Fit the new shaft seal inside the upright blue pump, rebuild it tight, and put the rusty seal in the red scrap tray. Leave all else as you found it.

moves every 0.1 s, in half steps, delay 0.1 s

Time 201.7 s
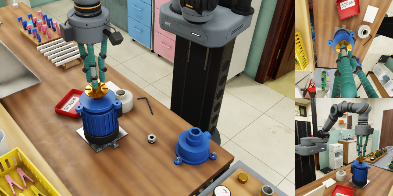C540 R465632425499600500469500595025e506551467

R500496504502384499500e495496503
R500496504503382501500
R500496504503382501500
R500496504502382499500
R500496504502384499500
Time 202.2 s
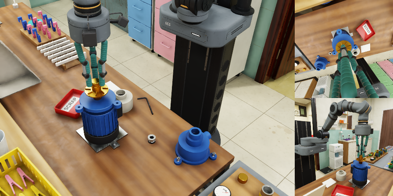C540 R465632425500600500401500515025e505549468

R500496504503384501500
R500496504501384502500
R500496504501382502500
R500498504503382501500
R500498504503382501500e495498503
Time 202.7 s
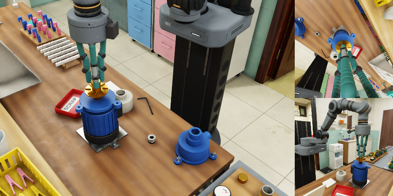C540 R465631425500600500443500418025e502546470

R500498504503392501500
R500498504503432501500
hold
hold
hold
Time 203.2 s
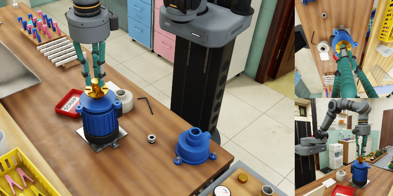C540 R465631425500600500492500400025e501546470

R500498504501498502510
R500498504501498502506
hold
hold
R500500500502528499500
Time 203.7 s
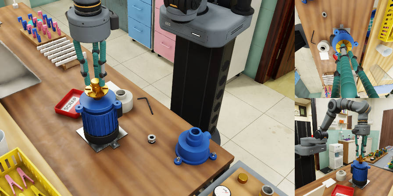C540 R465631426499600500492500400031e502546471

R500500500499576498500
R500500500500606500500
R502500499500616500500
R500500500500616500500
R500500500500616500500
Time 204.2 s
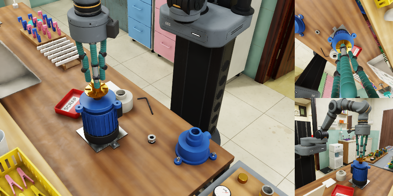C540 R465631426500600501415500447031e503547469

R500500500499616498500
R500500500497618499500e512512493
R500500500500618500500
R502500499500616500500
R500500500500616500500
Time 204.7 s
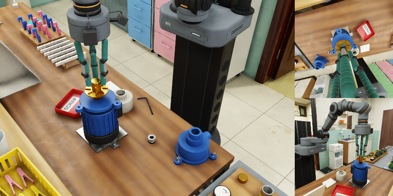C540 R465631425500600500415500553031e505550468

R498500501500618500500
R500500500500616500500
R500500500500616500500
R500500500498616501500
R500500500498616501500e510516497
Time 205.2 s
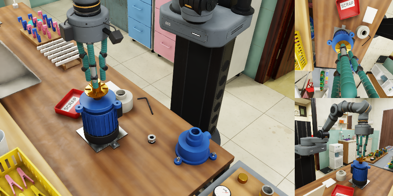C540 R465631426500600500511500599031e506552467

R500500500500618500500
R500500500500616500500
R498500501500616500500
R500500500500618500500
R502500499500616500500
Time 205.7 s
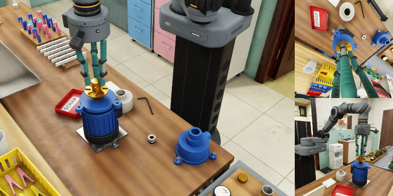C540 R465631426500600500594500534031e508556466

R500500500500616500500e505520497
R500500500500616500500
R500500500500616500500
R500500500500590500487
R500502500500542500500
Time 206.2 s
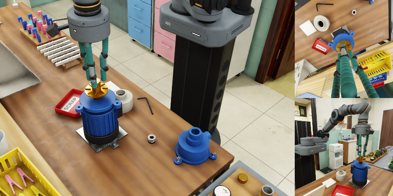C540 R465631425500600500576500436031e508561465

hold
hold
hold
R500500504
hold
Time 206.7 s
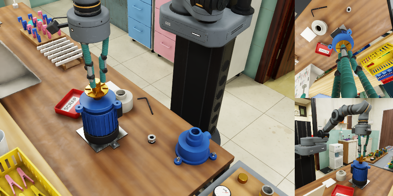C540 R465631425500600500573500432025e508561465

R500500504500498500504
R500500504500472500500
R500500504500424500500
R500500504503392501500
R500500504503384501500
